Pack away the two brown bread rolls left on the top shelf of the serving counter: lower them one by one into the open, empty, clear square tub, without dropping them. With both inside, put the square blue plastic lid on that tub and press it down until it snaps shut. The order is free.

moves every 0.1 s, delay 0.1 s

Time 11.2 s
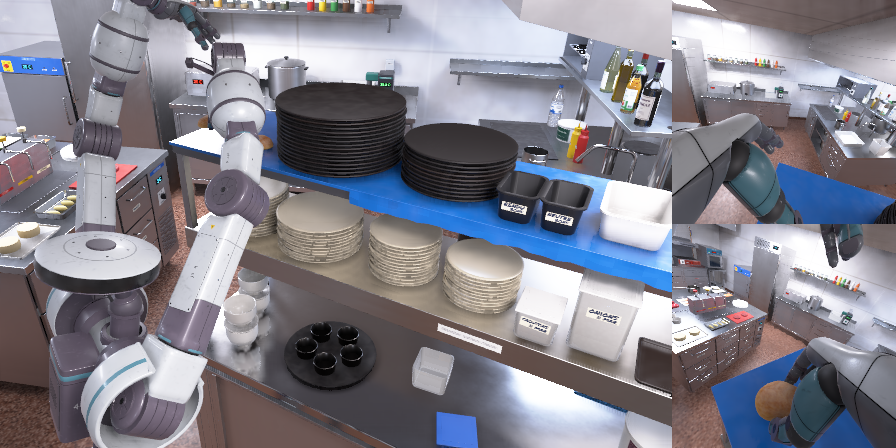C530 R410631637475597499493499600030t521523653i522593654m508555588e448640517 L406578666563577500499501400119t521514652i530370654m506370654e329640612

R494496476504500498500e522483466
R494496466505501498500e527480456
R494496455507501497500
R495500447509501497500
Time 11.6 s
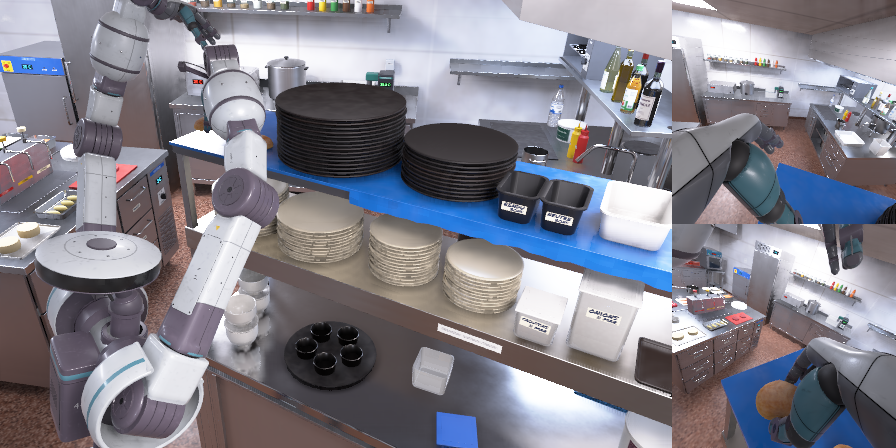C530 R408630629478598504493494600030t521523653i522593654m508555588e456633505 L406578666563577500499501400119t521514652i530370654m506370654e329640612

R498504443509501496500e538486435
R502509441509501496500e535489432
R507514442508500496500
R512519444506500496500
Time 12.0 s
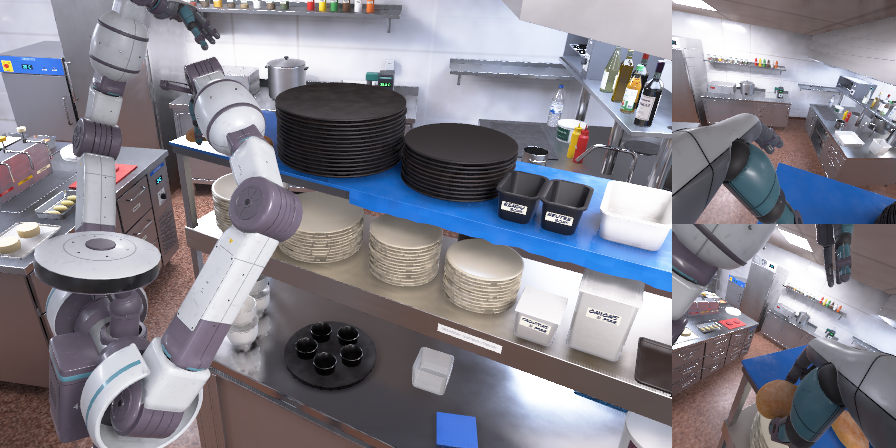C530 R407631607484597518494481598030t521523653i522593654m508555588e470627479 L406578666563577500499501400119t521514652i530370654m506370654e329640612

R517523448505500496500
R521528452505501496500e536518453
R525532456504501496500e539527461
R528534460502500497500e535528462
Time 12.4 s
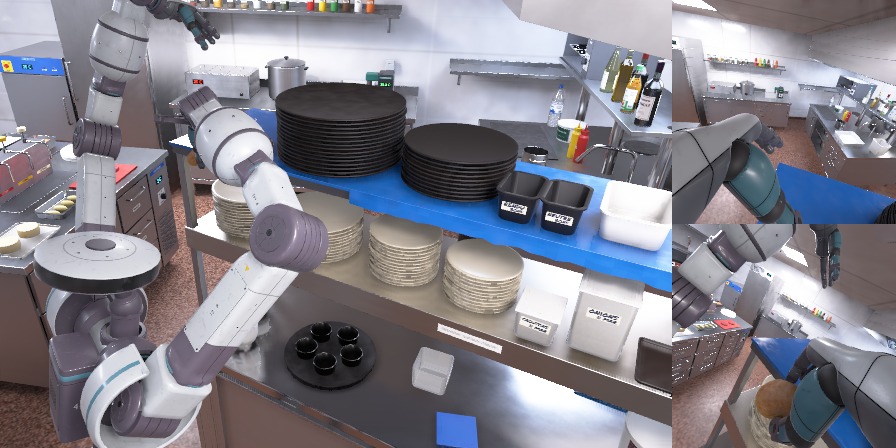C530 R413641586490596527493472596030t521523653i522593654m508555588e485631456 L405578666563577500499501400119t521514652i530370654m506370654e329640612

R532536465501500497500e529526461
R533537468501500497500e525525460
R533538470500500497500e523527464
R533539472499500497500e522529466
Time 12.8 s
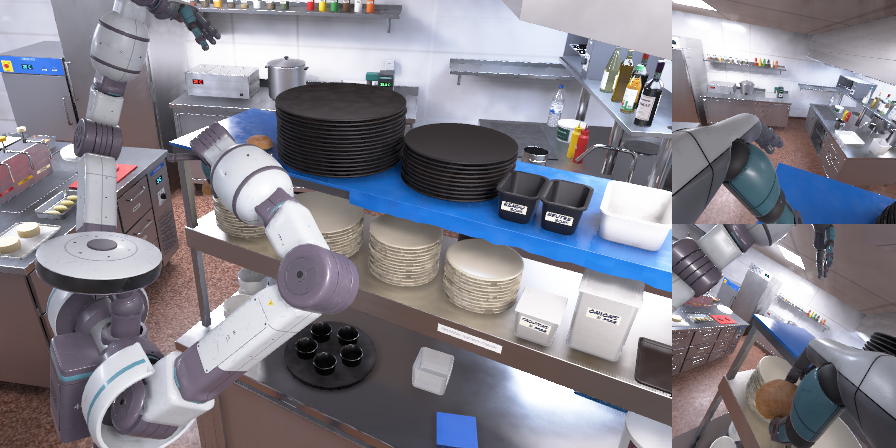C530 R426655571495595532492468594030t521523653i522593654m508555588e498642439 L406578666563578500499501400119t521514652i530370654m506370654e329640612

R535541476499500497500e520530468
R537541478e518531466
R537541479499500498500e516531466
R537542479499500498500
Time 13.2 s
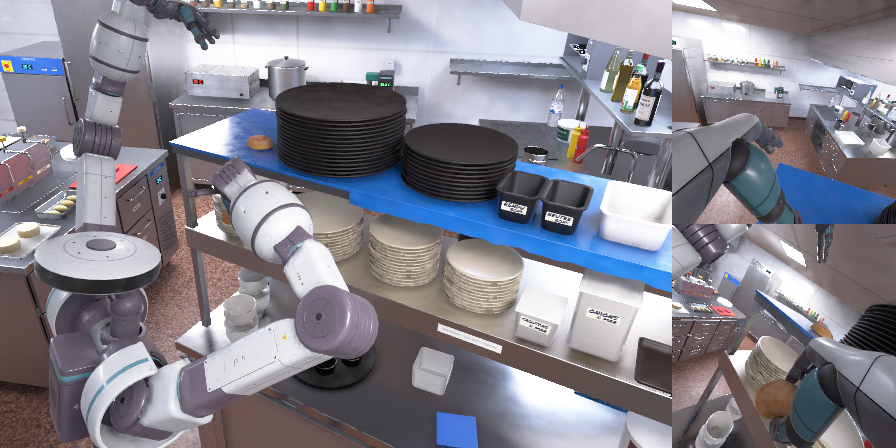C530 R440671560499595532491468594030t521523653i522593654m508555588e506654425 L405578666563577500499501400119t521514652i530370654m506370654e329640612

R535541479500500497500
R535543479500501497500
R535542480500501497500e507533467
R536542481499500497500e505531467
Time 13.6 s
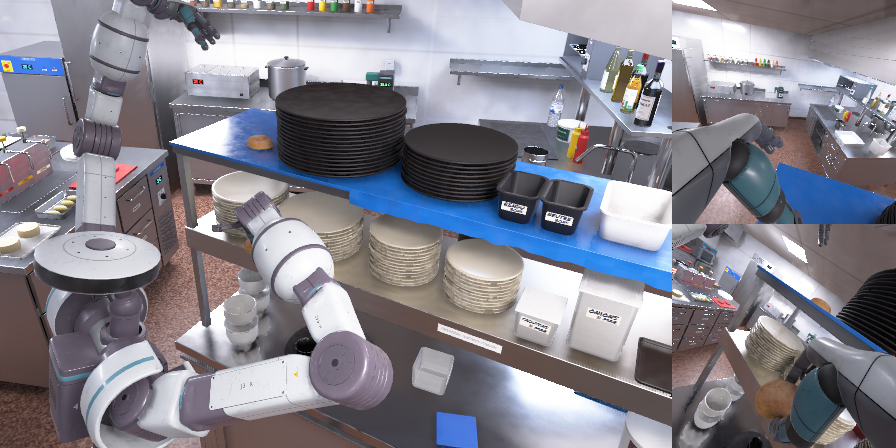C530 R455689552502595532490468594030t521523653i522593654m508555588e512669411 L406578666563577500499501400119t521514652i530370654m506370654e329640612

R535543482499500497500e503534469
R535544482e502535469
R534543483500501497500e500533468
R534546482500500497500e498534470
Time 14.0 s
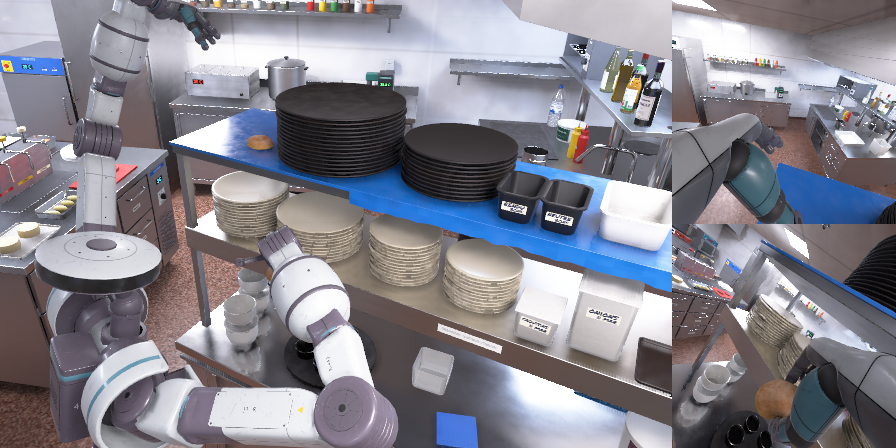C530 R470706544506595532490469594030t521523653i522593654m508555588e513683398 L406578666563577500499501400119t521514652i530370654m506370654e329640612

R534545483500500497500e496532470
R534544484500500497500
R533546485500501497500
R533546486501501497500
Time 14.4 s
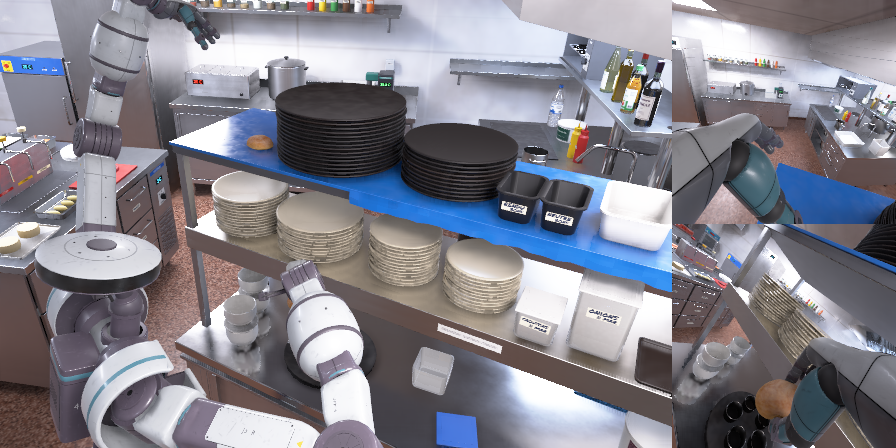C530 R484725537510594532488469594030t521523653i522593654m508555588e512697386 L406578666563577500499501400119t521514652i530370654m506370654e329640612

R533547487501500497500
R533547487501500497500e491523479
R532548488501501497500e491519482
R532548489501501496500e492518484
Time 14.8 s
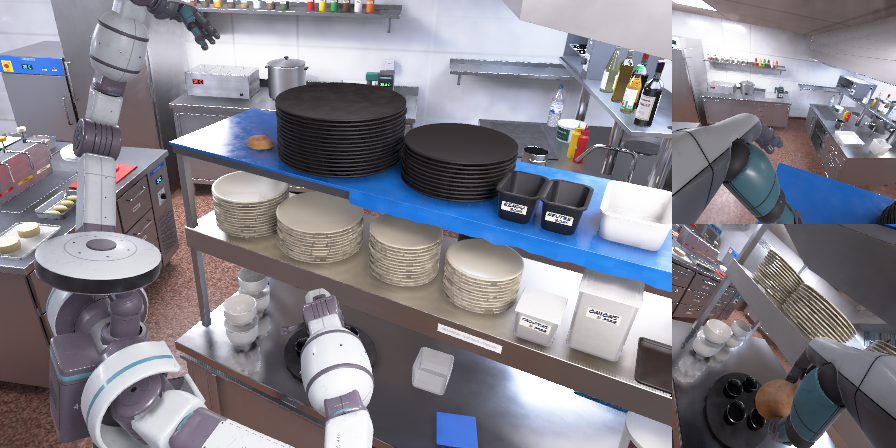C530 R498745532513593533487468594030t521523653i522593654m508555588e509708376 L406578666563577500499501400119t521514652i530370654m506370654e329640612

R532548490501501496500e493516488
R534547492501502497500
R536546496502505498500
R538545500502507499500
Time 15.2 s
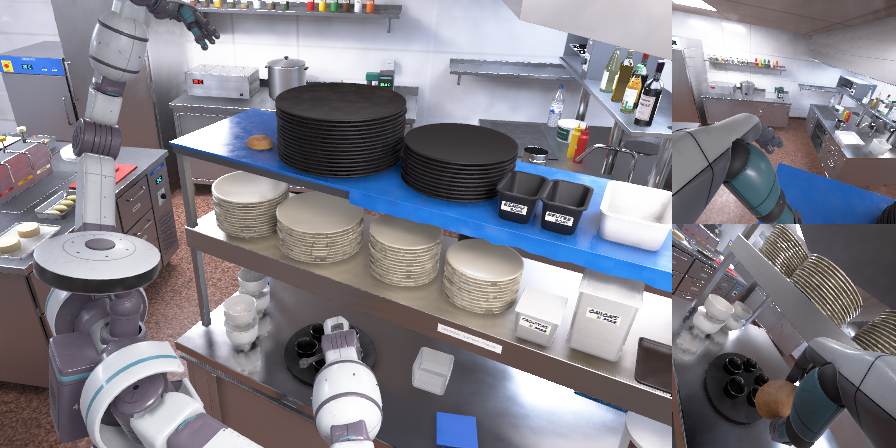C530 R512764528518592534488467594030t521523653i522593654m508555588e506715371 L405578666563577500499501400119t521514652i530370654m506370654e329640612

R541541505503510500500
R542536509504512501500
R540531512504513501500
R538526514504514502500
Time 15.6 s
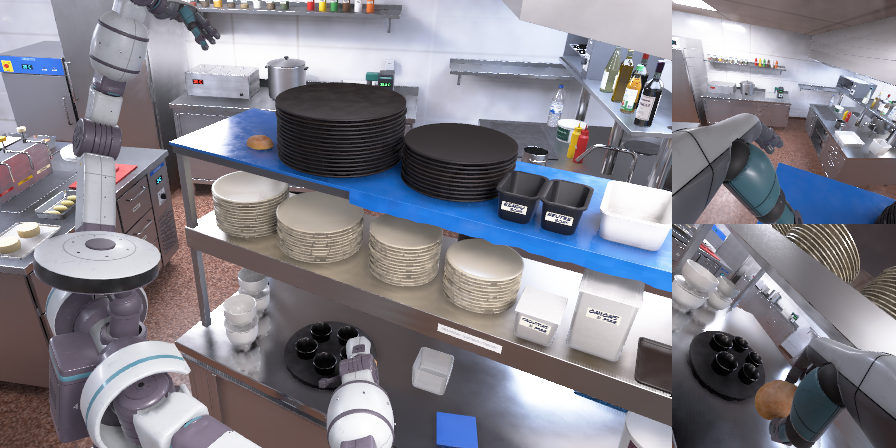C530 R528781529522591535499464593030t521523653i522593654m508555588e508721374 L406578666563577500499501400119t521514652i530370654m506370654e329640612

R537521516505515503500
R538519519506517503500
R539517522506518503500
R540515524506519504500e510531526
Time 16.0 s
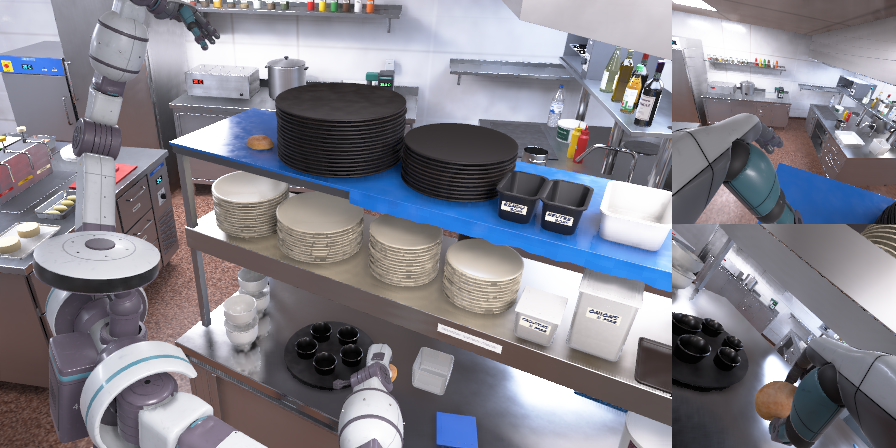C530 R544791535525590536519459589030t521523653i522593654m508555588e512731381 L406578666563577500499501400119t521514652i530370654m506370654e329640612

R539511525507520505500e510529528
R537509526507520505500
R535506527507520505500
R534504527507520504500
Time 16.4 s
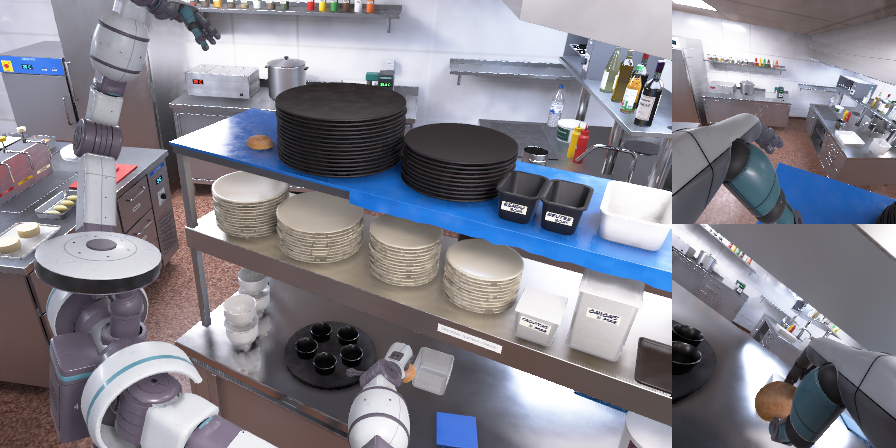C530 R560798545527589536545455577030t521523653i522593654m508555588e516742392 L406578666563578500499501400119t521514652i530370654m506370654e329641612

R533503527507520505500e507525537
R532503527506520505500e506522539
R531500528506519505500e506520540
R528500527507518505500e504519540
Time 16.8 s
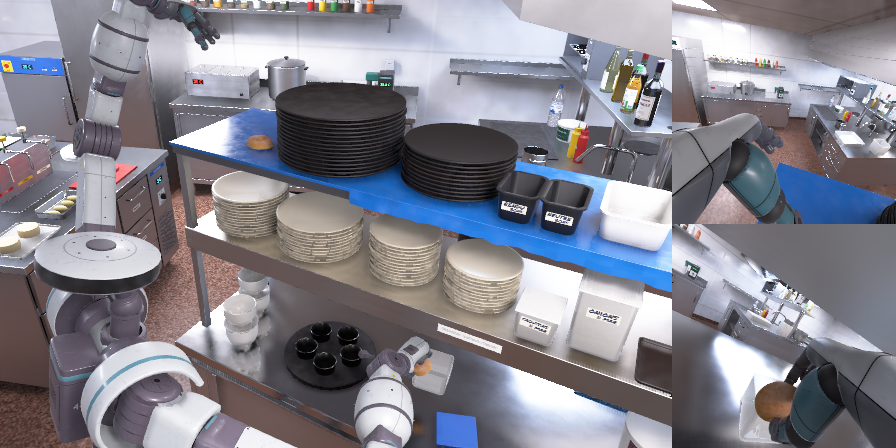C530 R573800555529588536567454558030t521523653i522593654m508555588e519752406 L406578666563577500499501400119t521514652i530370654m506370654e329640612

R524500523506517504500e503516536
R521497520505514503500e502511532
R515496515504511502500
R510498510503508502500
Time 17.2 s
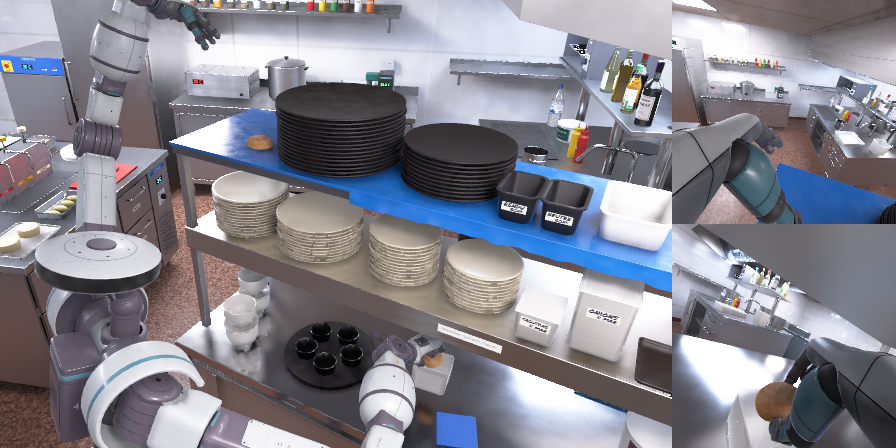C530 R584800564531588536581456539030t521523653i522593654m508555588e520758420 L406578666563577500499501400119t521514652i530370654m506370654e329640612

R505498506
hold
hold
hold
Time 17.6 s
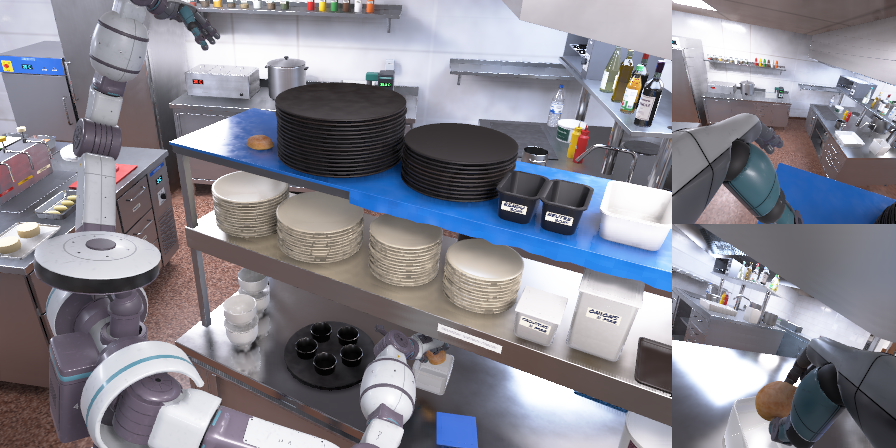C530 R586800567531588537584456532030t521523653i522593654m508555588e520760425 L406578666563577500499501400119t521514652i530370654m506370654e329640612

hold
R500499500
hold
R501499500
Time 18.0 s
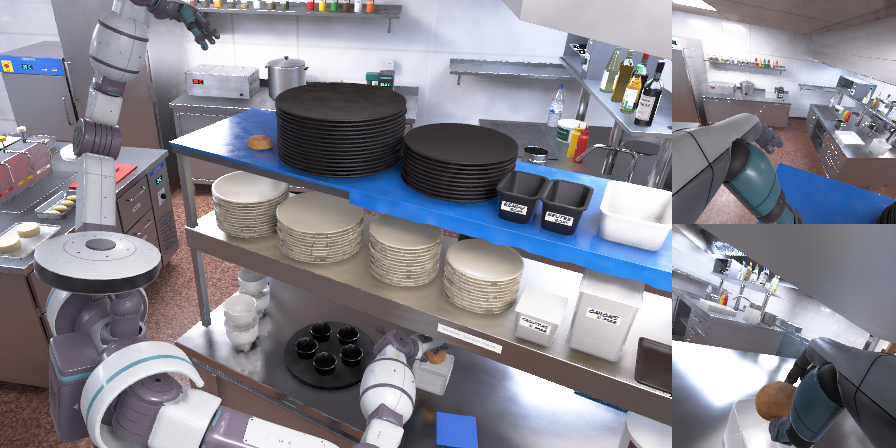C530 R586800567532587537584456532030t521523653i522593654m508555588e520760425 L406578666563577500499501400119t521514652i530370654m506370654e329640612

hold
R500499500
hold
hold
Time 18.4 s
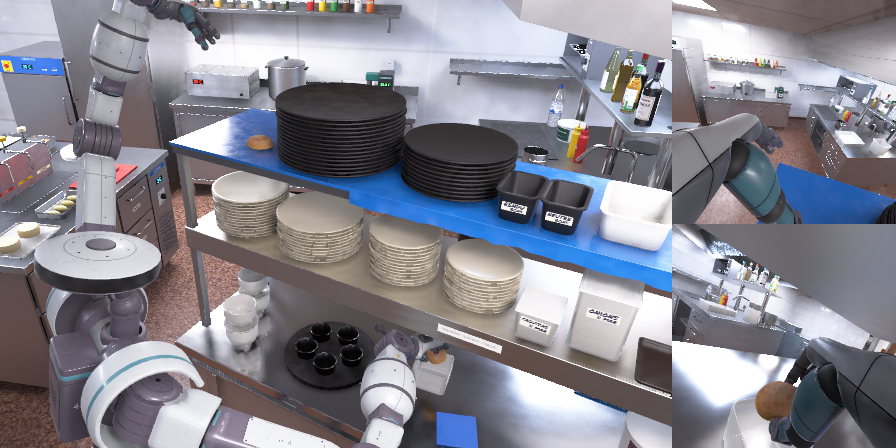C530 R587800567532587537584456532030t521523653i522593654m508555588e520760425 L406578666563577500499501400119t521514652i530370654m506370654e329640612

hold
hold
hold
hold
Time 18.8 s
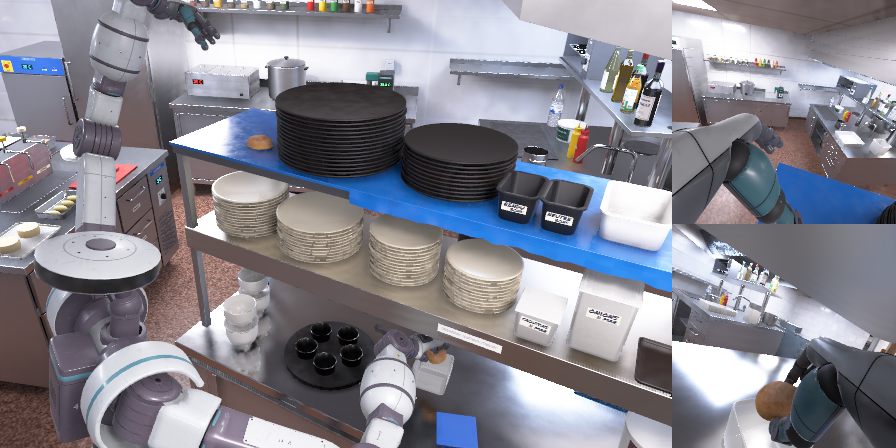C530 R586799567532587537584456532030t521523653i522593654m508555588e520760425 L406578666563577500499501400119t521514652i530370654m506370654e329640612

hold
hold
hold
hold
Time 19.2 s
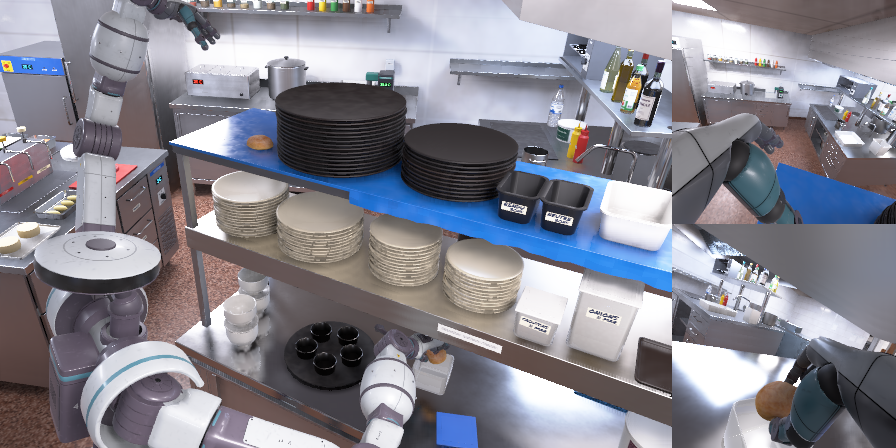C530 R586799567532587537584456532030t521523653i522593654m508555588e520760425 L406578666563577500499501400119t521514652i530370654m506370654e329640612

hold
hold
hold
hold
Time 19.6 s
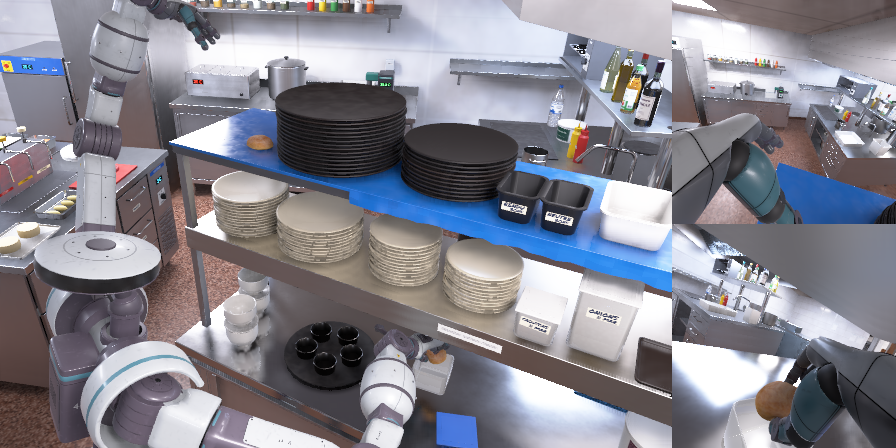C530 R586800567532587537584456532030t521523653i522593654m508555588e520760425 L406578666563577500499501400119t521514652i530370654m506370654e329640612

hold
hold
hold
hold
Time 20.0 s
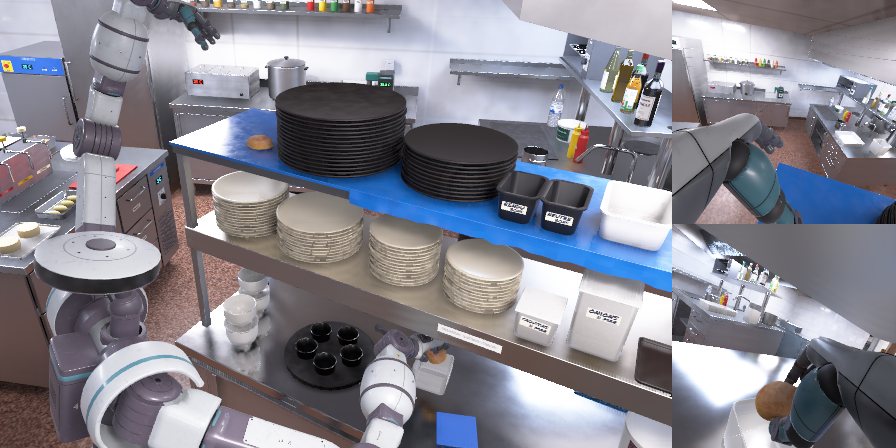C530 R586799567532587537584456532030t521523653i522593654m508555588e520760425 L406578666563577500499501400119t521514652i530370654m506370654e329640612

hold
hold
hold
hold
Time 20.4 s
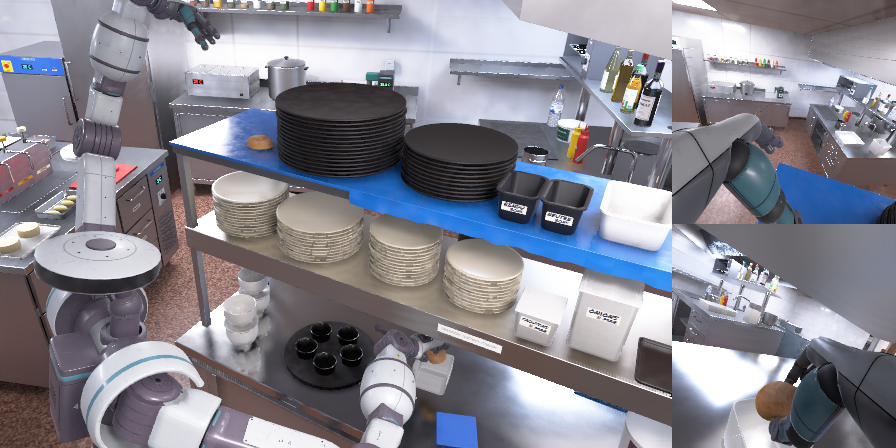C530 R586799567532587537584456532030t521523653i522593654m508555588e520760425 L406578666563577500499501400119t521514652i530370654m506370654e329640612

hold
hold
hold
hold
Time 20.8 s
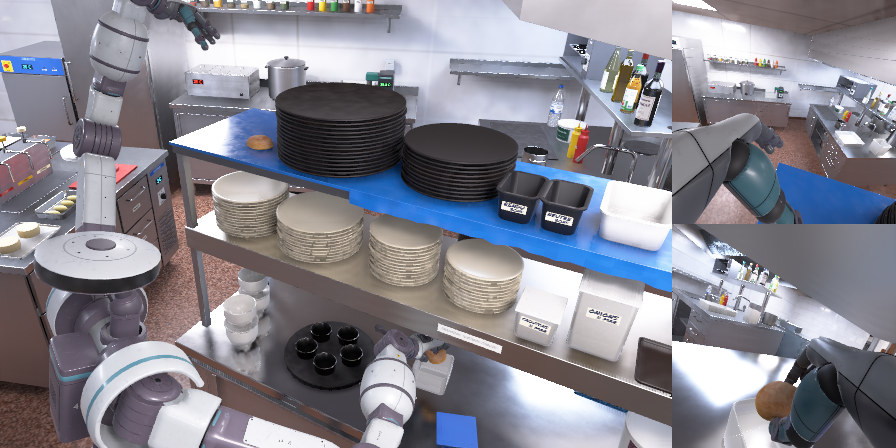C530 R586799567532587537584456532030t521523653i522593654m508555588e520760425 L406578666563577500499501400119t521514652i530370654m506370654e329640612

hold
hold
hold
hold
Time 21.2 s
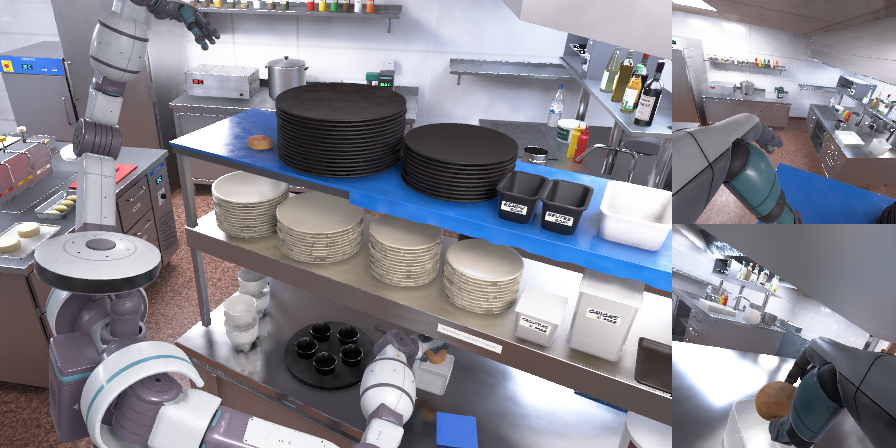C530 R586799567532587537584456532030t521523653i522593654m508555588e520760425 L406578666563577500499501400119t521514652i530370654m506370654e329640612

R501501502499501499500
R502502504497502499500
R503504507494503498500
R504505508492505498500
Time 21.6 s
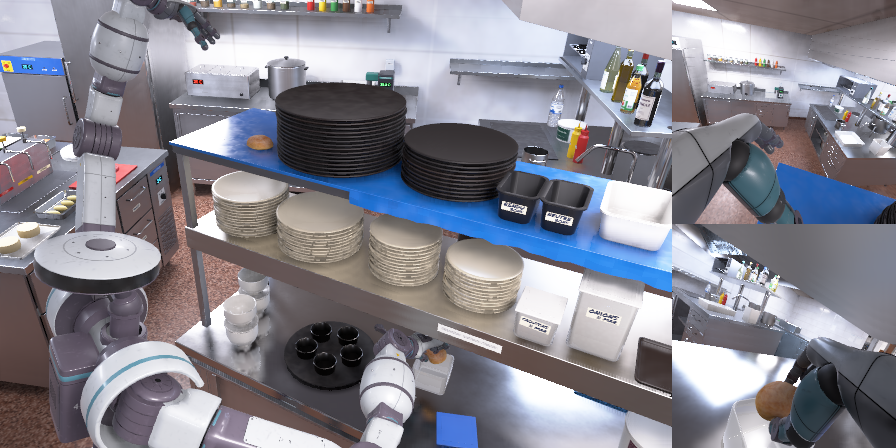C530 R587800568533588535584456531030t521523653i522593654m508555588e520760427 L406578666563577500499501400119t521514652i530370654m506370654e329640612

R503512508491504502500
R502518506490503506500
R502521503491502508500e503495519
R501521501493501510500e502495516
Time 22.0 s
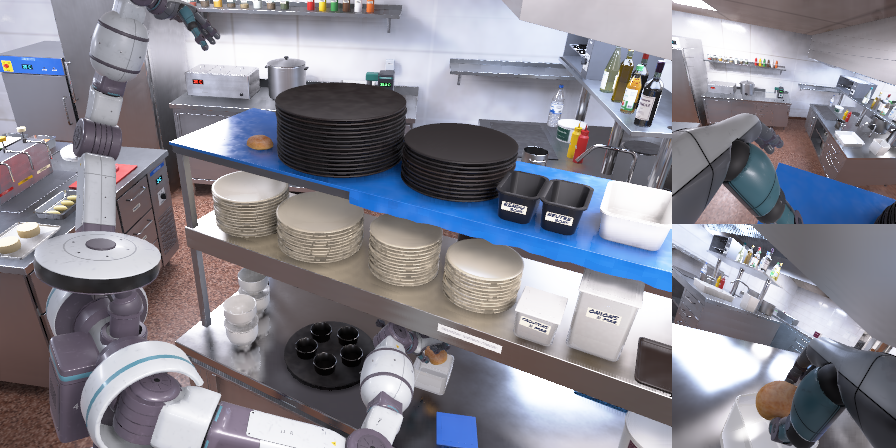C530 R588805570532592522587462532030t521523653i522593654m508555588e521760436 L406578666563577500499501400119t521514652i530370654m506370654e329640612

R502521499494501511500e501497513
R501520500495501511500e500498514
R500520501495500510500
R501519500495500510500
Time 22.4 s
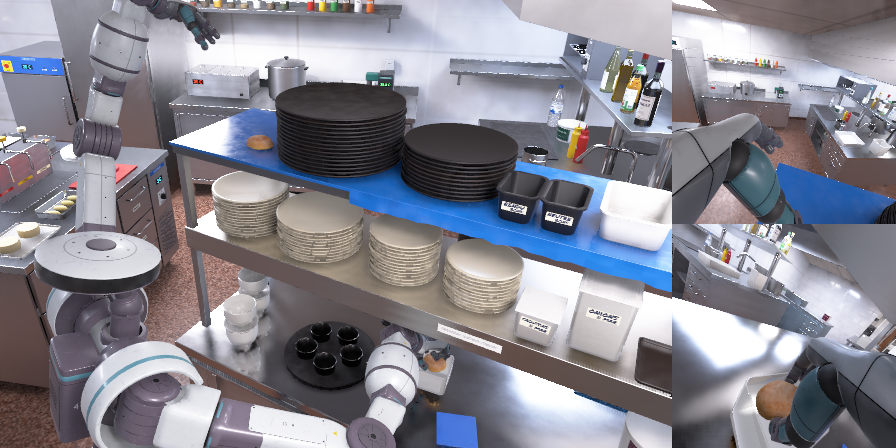C530 R588814570519597513592478533030t521523653i522593654m508555588e522758442 L406578666563577500499501400119t521514652i530370654m506370654e329640612

R501518501495500509500
R501517500495500509500
R501516500495501508500
R501514500496501507500
